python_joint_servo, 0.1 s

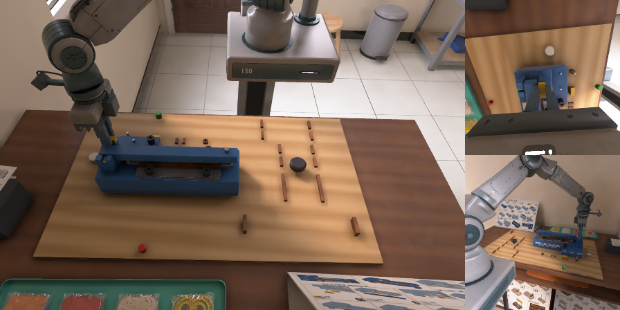R joints 22 48 -32 81 27 59 31, 513 -395 134, 0 0 -100, -100 1 0, 13. Torso joints 530. Base. Camera 978 -125 646, -63 2 -77, 0 100 3
arm.servo_j([0.377, 0.842, -0.558, 1.410, 0.477, 1.024, 0.549])
arm.gripper.move(0.013)
torso.move(0.530)
base.move(0.000, 0.000, 0.000)

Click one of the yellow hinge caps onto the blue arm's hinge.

arm.gripper.move(0.028)
